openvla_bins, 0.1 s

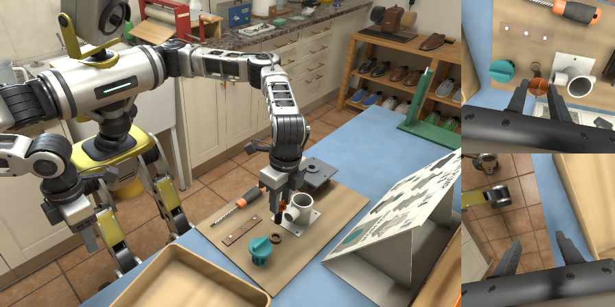R -301 170 672, 1 80 60, 68 43 -59, 59. L 118 119 776, 1 80 59, 73 -42 55, 33. Base. Camera 1494, -1 -80 -60

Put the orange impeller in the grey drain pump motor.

128 128 128 128 128 128 138 135 116 135 128 128 128 54 128 128 128
